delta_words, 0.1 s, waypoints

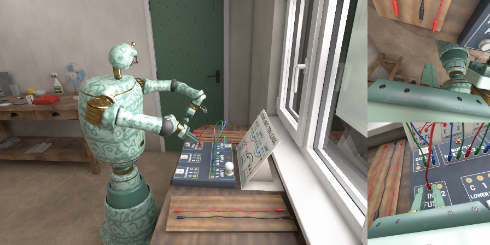R 37 634 1264, 77 63 -12, -16 0 -99, 19. L -26 571 1432, -48 87 10, -20 0 -98, 0. Base. Camera 717, -2 37 93, 100 7 0

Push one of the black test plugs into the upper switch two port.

R right 1 near 1 tipaway 0 L right 0 tipaway 0 B500500500
